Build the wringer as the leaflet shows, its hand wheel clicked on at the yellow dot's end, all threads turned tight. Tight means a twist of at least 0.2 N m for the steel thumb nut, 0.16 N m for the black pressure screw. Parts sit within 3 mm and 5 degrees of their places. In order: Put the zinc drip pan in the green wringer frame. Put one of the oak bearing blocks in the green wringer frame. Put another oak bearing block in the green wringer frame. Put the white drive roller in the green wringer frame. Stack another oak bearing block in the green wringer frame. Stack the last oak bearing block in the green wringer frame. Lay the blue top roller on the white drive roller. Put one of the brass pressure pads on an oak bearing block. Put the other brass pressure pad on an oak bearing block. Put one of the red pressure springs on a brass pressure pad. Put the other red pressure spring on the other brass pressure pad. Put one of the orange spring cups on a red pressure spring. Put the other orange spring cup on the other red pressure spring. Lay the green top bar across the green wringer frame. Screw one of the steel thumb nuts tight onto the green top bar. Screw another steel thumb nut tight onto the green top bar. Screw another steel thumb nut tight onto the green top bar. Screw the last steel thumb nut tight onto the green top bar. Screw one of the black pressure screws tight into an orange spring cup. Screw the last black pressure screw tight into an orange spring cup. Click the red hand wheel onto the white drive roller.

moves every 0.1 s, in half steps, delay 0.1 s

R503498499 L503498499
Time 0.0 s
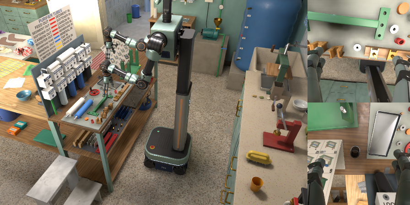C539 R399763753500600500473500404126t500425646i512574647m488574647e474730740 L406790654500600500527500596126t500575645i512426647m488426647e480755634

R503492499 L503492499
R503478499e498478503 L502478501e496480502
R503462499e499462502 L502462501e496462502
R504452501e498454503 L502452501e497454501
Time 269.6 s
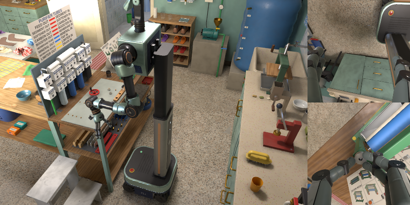C539 R455766810500600500425500434014t500484645i512515646m488515646e497700742 L412806552529592472538516591126t500575645i512426647m488426647e469744539

R499500497501388498500t500499500m500502501
R499504497500386500500
R501510496500386500500m500503501
R502512497500404500500
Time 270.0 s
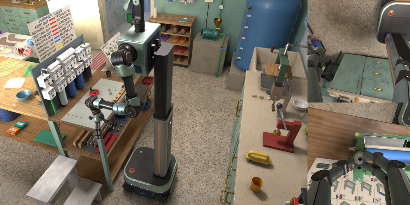C539 R455766810499600500500500400014t500483646i512516646m488513645e496700742 L412806552529592472538516591126t500575645i512426647m488426647e469744539

R505512496501490498500m500506502
R508510498501572498500m500508504
R507510500500608500500m500510504
R506510499498618499500m500510505
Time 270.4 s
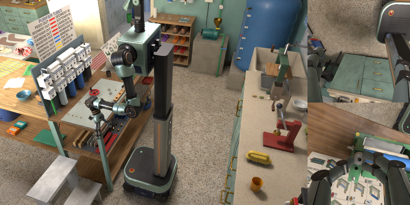C539 R455766810500600501494501400014t500483646i512516646m488513644e496701742 L412806551529592472538516591126t500575645i512426647m488426647e469744539

R504510498498620499500
R503512499500618500500m500509505
R504512498500618500500
R502512497498618499500m500510505
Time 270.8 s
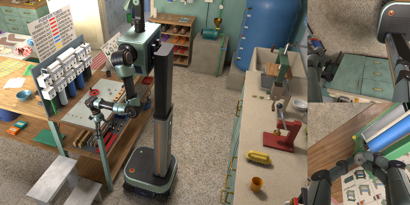C539 R455766810499600500421500439015t500483646i512516646m488515645e496700742 L412806551529592472538516591126t500575645i512426647m488426647e469744539

R501514498498618499500
R501514498498618499500
R501514498498618499500m500510504
R503514499498618499500m500511504
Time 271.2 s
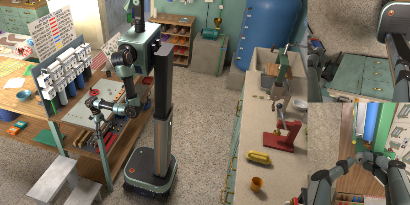C539 R455766809499600501402499519015t500483646i512516646m488515646e497700742 L412806551529592473538516591126t500575645i512426647m488426647e469744539

R503514499498620499500
R503514499498618499500
R504514501498616499500m500512504
R504514501498616499500
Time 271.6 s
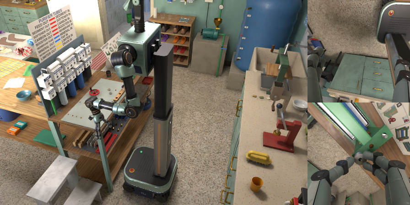C539 R455766808499600501451499587015t500483646i512516646m488515646e498700742 L412806551529592473538516591126t500575645i512426647m488426647e469744539

R504514501497618501500
R504514501497616501500m500513505
R506514502497618501500
R507514500497618501500
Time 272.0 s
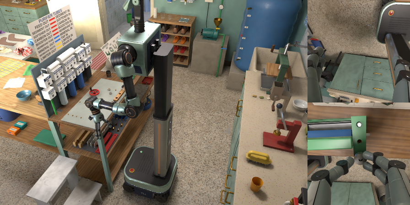C539 R454766809500600501533499594015t500483646i512516646m488515646e497701742 L412806551529592472538516591126t500575645i512426647m488426647e469744539

R507514500497616501500
R508516498497616501500m500514504
R508516498497618501500
R508516498497618501500
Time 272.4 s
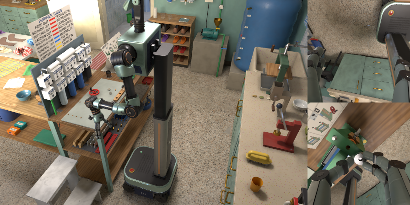C539 R454766810500600501593500537015t500483646i512516646m488514646e496701742 L412806552529592472538516591126t500575645i512426647m488426647e469744539

R507514497497620501500m500516505
R508514496497618501500
R506514494497614501500m500517505
R503514495498578499500
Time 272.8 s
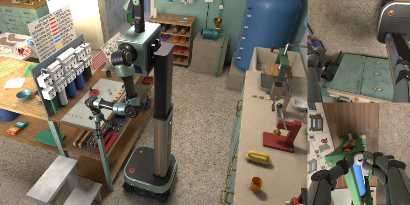C539 R454766810500600500589500454015t500483646i512516646m488514646e495701742 L412806552529592472538516591126t500575645i512426647m488426647e469744539

R502514494500534500500m500518505
Rm500518505
Rm500518505
R502514494498498499500t500498500i500503500m500521505
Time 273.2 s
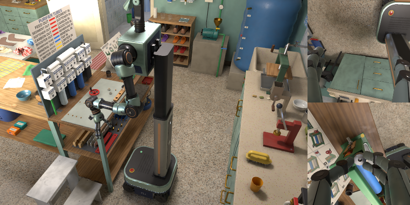C539 R455766810500600501575501434015t500483646i512516646m488514646e495701742 L412806552529592472538516591126t500575645i512426647m488426647e469744539

R503510492498462499500t500496500i500504501m500524505
R501504491500414500500m500525505
R504502491500386500500t500498500i500502500m500525504
R502490497502380501500m500496498
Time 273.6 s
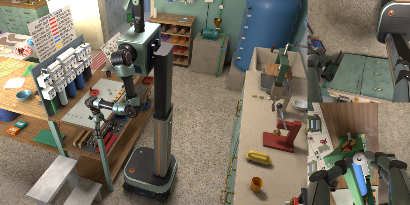C539 R454767809500600500595500470030t500479646i512519647m488534651e495701742 L411806552529592472538516591126t500575645i512426647m488426647e469744539

R503488495500382500500m500485497
R503492495500382500500m500484497
R502496494500386500500m500490498
R501498496500386500500
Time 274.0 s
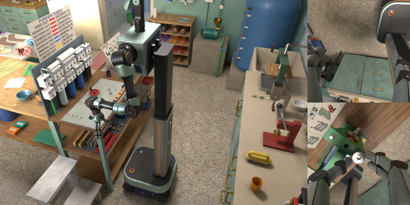C539 R455766809500600500583500555025t500479646i512520646m488523648e497700742 L412805552529592472538516591126t500575645i512426647m488426647e469744539

R502498497500388500500
R505498496500386500500
R505498496500384500500
R505496496500384500500
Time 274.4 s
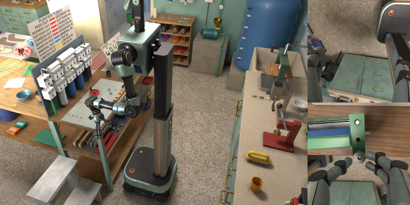C539 R455766809500600500513500599024t500479646i512520646m488520647e497700742 L412805552529592472538516591126t500575645i512426647m488426647e469744539

R502496497500388500500
R504496498500384500500
R503498499499388502500t500502499i500499500m500498499
R503498499499386502500t500510496i500493498m500491497
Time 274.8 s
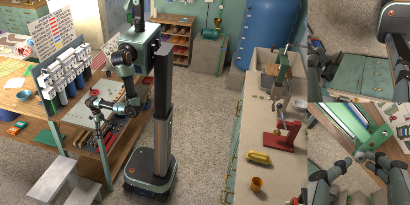C539 R455766809500600500434500575024t500479646i512520646m488520647e498700742 L412806552529592472538516591126t500575645i512426647m488426647e469744539

R501498498500386500500t500502500i500499500m500498500
R502498497500386500500t500510496i500492497m500492497
R501496498500384500500t500498502i500501501m500501501
R503496499502384501500t500508497i500493498m500493498
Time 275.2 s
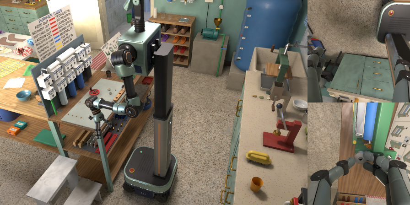C539 R455766809500600499400500501010t500487643i512514645m488514645e497700742 L412805552529592472538516591126t500575645i512426647m488426647e469744539

R501498498502384501500t500496502i500503501m500503501
R501498498500386500500t500496502i500502501m500503501
R501498498500386500500
R498500499501384498500m500502501
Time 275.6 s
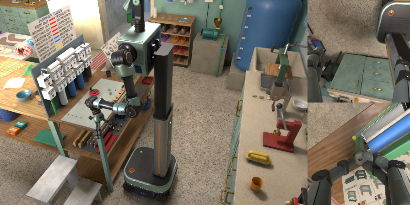C539 R455766810500600499433499426014t500484645i512515646m488515646e497700742 L412805552529592472538516591126t500575645i512426647m488426647e469744539

R498502499503382499500
R499508497500384500500
R503512495500388500500m500503502
R505512496500454500500m500505503
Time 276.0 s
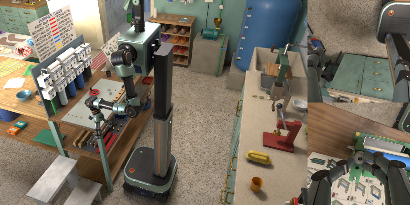C539 R454767810499600500513500401014t500483646i512516646m488512644e495700742 L412806552529592472538516591126t500575645i512426647m488426647e469744539

R508510498501546498500m500508504
R507510500499602497500m500509505
R507510500498618499500m500510505
R506512499500618500500m500510505
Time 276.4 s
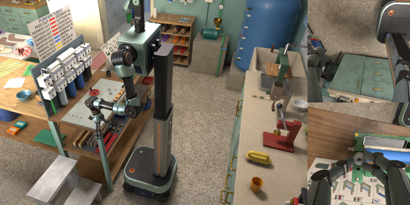C539 R455766810500600500479500402014t500483646i512516646m488513645e495701742 L412806551529592472538516591126t500575645i512426647m488426647e469744539

R504512498500614500500
R504514498498614499500m500510504
R503514499498616499500
R503514499499614497500m500510505
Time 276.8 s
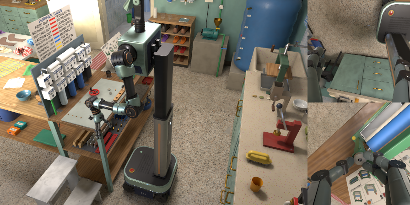C539 R455766809499600500414499450015t500483646i512516646m488514645e496700742 L412806551529592473538516591126t500575645i512426647m488426647e469744539

R502514497499616497500m500511505
R501514498498614499500
R503514499498614499500
R503514499498614499500m500512504
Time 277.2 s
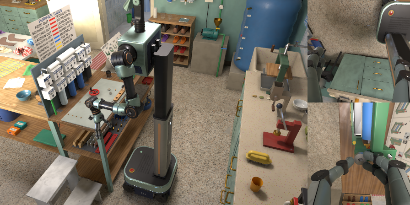C539 R455766809499600500405499530015t500483646i512516646m488514646e497700742 L412806551529592473538516591126t500575645i512426647m488426647e469744539

R504514501498616499500
R506516502498616499500m500512504
R508516503498620499500
R503510502497604501500m500504501
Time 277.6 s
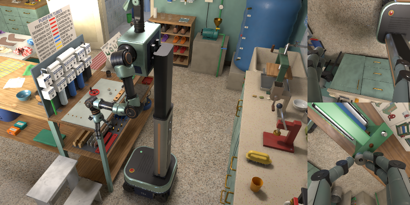C539 R455768808500600501459499591020t500483646i512516646m488524649e497701742 L411806551529592472538516591126t500575645i512426647m488426647e469744539

R504500501498560499500m500494498
R507498497501522498500i500500501m500491497
Rt500503499
hold
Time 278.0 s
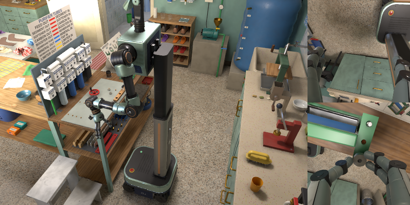C539 R455768809500600500495500600021t500481646i512518647m488519648e496701741 L412805552529592472538516591126t500575645i512426647m488426647e469744539

R504494498500488500500t500497499i500503499m500503499
R504488498500452500500t500496499
R504484498500418500500t500496499i500503499m500504499
R504488498500406500500t500498500m500502500
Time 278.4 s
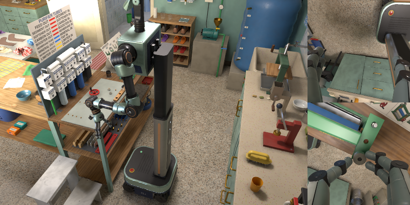C539 R455767809500600500472500596025t500479645i512521647m488521647e497701742 L412805552529592472538516591126t500575645i512426647m488426647e469744539

R502496497500414500500
R501506496500452500500
R501512496500484500500m500499500
R501510498i500499500
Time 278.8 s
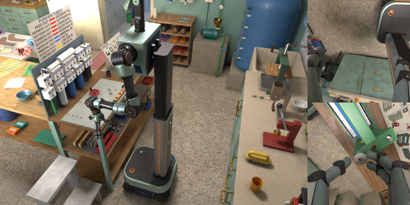C539 R455768809500600500430500572028t500477645i512522647m488522647e497701742 L412806552529592472538516591126t500575645i512426647m488426647e469744539

Rt500504500i500495500m500495500
Rm500495500
Rt500504500i500495500m500495500
Rt500504500i500501500m500498500
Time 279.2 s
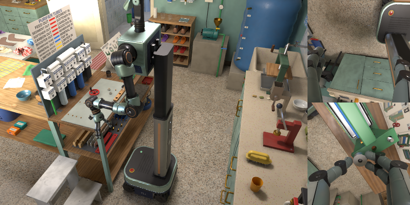C539 R455769809500600500430500572021t500480645i512519647m488519647e496701741 L412805552529592472538516591126t500575645i512426647m488426647e469744539

Rt500504500m500500499
Rt500508497i500492497m500493497
Rt500517492i500482494m500484494
Rt500521489i500479492m500480492
Rt500520490
Rm500483494
hold
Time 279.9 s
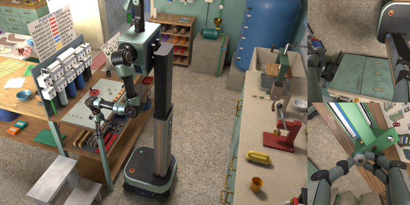C539 R455769809500600500430500572016t500484645i512518646m488515646e496701741 L412805552529592472538516591126t500575645i512426647m488426647e469744539

Rm500485494
hold
R501496496500504500500
R499496494500518500500
R499494494500534500500
R499494494502540501500t500521490i500480493m500484494
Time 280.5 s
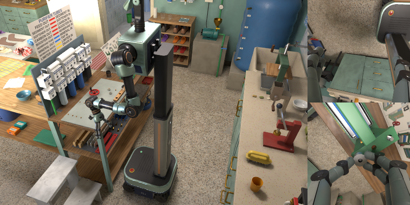C539 R455769809500600500434500575016t500484645i512518646m488515646e496701741 L412805552529592472538516591126t500575645i512426647m488426647e469744539

R499494494502540501500t500524488i500478491m500481492
R501494496500538500500t500527485i500477490m500478490
R502496497499538502500t500528484i500477489m500476489
R502494497500540500500
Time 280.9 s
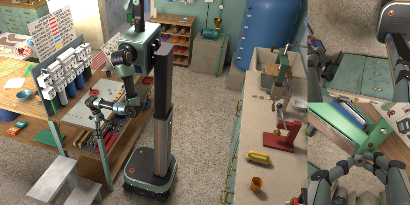C539 R455769809500600500459500591014t500484644i512516646m488516646e497701741 L412805552529592472538516591126t500575645i512426647m488426647e469744539

R502494497500540500500
R502494497500540500500
R502494497500538500500
R502494497500528500500
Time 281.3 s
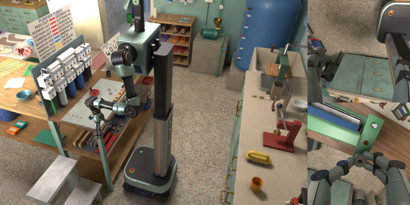C539 R455769809500600500487500599014t500484644i512515646m488516646e497701741 L412806552529592472538516591126t500575645i512426647m488426647e469744539

R502494497500518500500
R502494497500514500500
R502494497500514500500
R502496497500496500500
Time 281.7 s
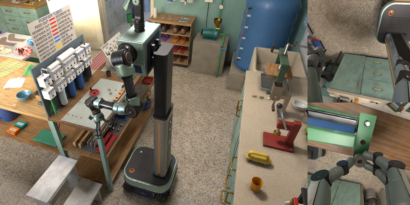C539 R454769809500600500502500600014t500484644i512515646m488516646e496702741 L412806552529592472538516591126t500575645i512426647m488426647e469744539

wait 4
Rt500518492i500486495m500485494
Rt500503499i500498499m500497499
Rt500499500i500501500m500501500
Rt500498500i500502500m500502500
Rt500498500i500502500m500502500
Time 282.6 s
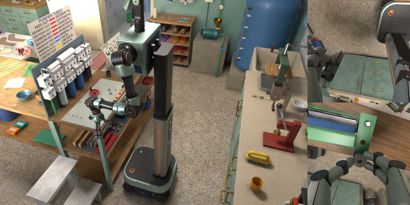C539 R454769809500600500500500600018t500482645i512517646m488518647e496702741 L412806552529592472538516591126t500575645i512426647m488426647e469744539

hold
hold
Ri500501499
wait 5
R501496496
R499496494
hold
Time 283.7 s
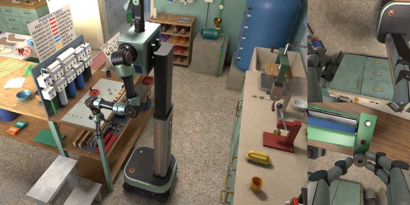C539 R454769809500600500501500600022t500481645i512520646m488519647e496702741 L412806552529592472538516591126t500575645i512426647m488426647e469744539

Ri500499500
hold
Rt500499499i500501500m500501499
R501480496500498500500t500494500i500505500m500506499
R499460494502494501500i500505501m500507500
R479452481502472501500t500495501m500506500
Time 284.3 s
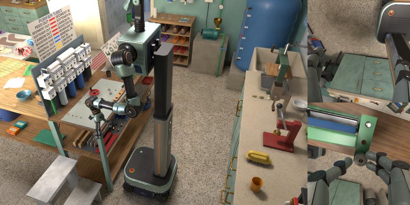C539 R454766808500600500499500600027t500478644i512522646m488523646e497701742 L412806552529592472538516591126t500575645i512426647m488426647e469744539

R449454461502448501500t500497501i500502501m500502501
R427472444502442501500
R415492433500444500500i500501500m500499500
R413508428500450500500t500499500
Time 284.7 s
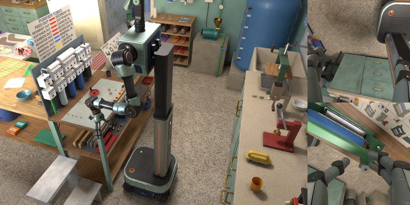C539 R442759800499600501465499594034t500474645i512525647m488526647e498701742 L412805552529592472538516591126t500575645i512426647m488426647e469744539

R415514426500454500500
R420520425501456498500
R422524422501456498500
R428526421503458499500
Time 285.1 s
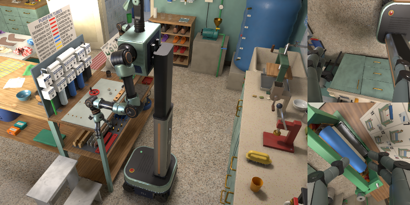C539 R423764785500600501435499576035t500473645i512525647m488526646e487711736 L412806552529592472538516591126t500575645i512426647m488426647e469744539

R430530417502458501500
R434532415500456500500
R440534414501454498500
R446540408501452498500
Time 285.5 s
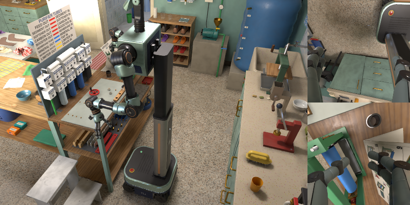C539 R408771767500600502414499550035t500473645i512525647m488526646e477721726 L412806552529592472538516591126t500575645i512426647m488426647e469744539

R454542407499452497500
R464544406499450497500
R468546404501448498500
R474548401500448500500
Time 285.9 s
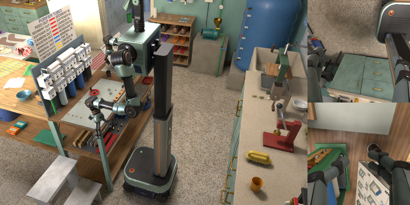C539 R398781747501600502401501515035t500473645i512525647m488526646e469730713 L412806552529592472538516591126t500575645i512426647m488426647e469744539

R482550401498448499500
R490550400498446499500
R494552400498446499500
R501552402499446502500
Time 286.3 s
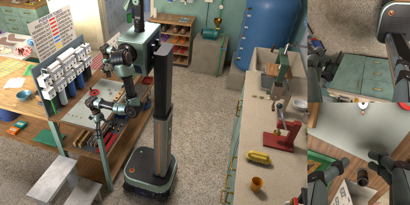C539 R394792726501600502403501476035t500473645i512525647m488526646e467737697 L412806552529592472538516591126t500575645i512426647m488426647e469744539

R505552402499446502500
R508548412497452501500
R510544420497456501500
R511532445499468502500
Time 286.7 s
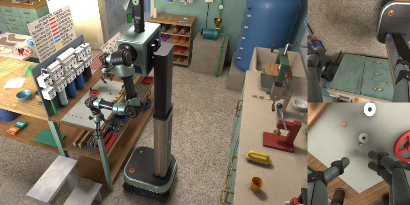C539 R395803706500600500419500441035t500473645i512525647m488526646e469742681 L412806552529592472538516591126t500575645i512426647m488426647e469744539

R508518467500480500500
R506508484500490500500
R503502495
hold
